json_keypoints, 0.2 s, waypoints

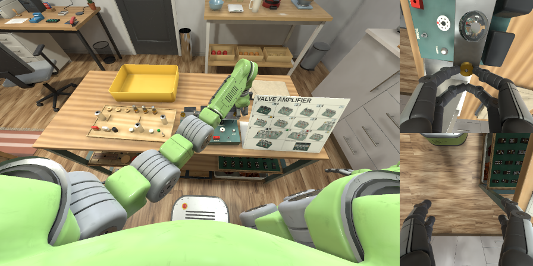R 218 -595 868, 0 0 -100, 100 3 0, 126, tips 18 -74 147, 18 74 147, -18 74 147, -18 -74 147. L 576 -193 913, 3 -17 -99, 99 15 0, 20, tips 18 18 146, 18 -18 146, -18 -6 142, -18 5 142. Base. Camera 101 -1 1476, 52 2 -86, 4 -100 0
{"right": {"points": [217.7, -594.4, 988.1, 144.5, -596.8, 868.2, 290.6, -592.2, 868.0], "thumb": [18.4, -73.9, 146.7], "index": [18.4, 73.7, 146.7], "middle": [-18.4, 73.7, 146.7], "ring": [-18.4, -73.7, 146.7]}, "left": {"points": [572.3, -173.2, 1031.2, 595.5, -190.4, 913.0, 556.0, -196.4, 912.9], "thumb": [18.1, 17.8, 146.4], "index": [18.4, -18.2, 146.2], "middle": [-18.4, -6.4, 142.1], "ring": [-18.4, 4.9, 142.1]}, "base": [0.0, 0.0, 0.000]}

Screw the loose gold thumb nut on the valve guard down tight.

{"right": {"points": [217.6, -594.0, 988.2, 144.5, -596.6, 868.3, 290.5, -592.0, 868.2], "index": [18.4, 73.6, 146.7], "middle": [-18.4, 73.6, 146.7], "ring": [-18.4, -73.6, 146.7]}, "left": {"points": [572.6, -173.6, 1031.1, 584.8, -194.0, 912.9, 560.6, -193.8, 912.8], "thumb": [18.1, -12.3, 130.5], "index": [18.4, 23.6, 120.9], "middle": [-18.4, 21.4, 123.6], "ring": [-18.4, -22.9, 122.7]}, "base": [0.1, 0.0, 0.000]}
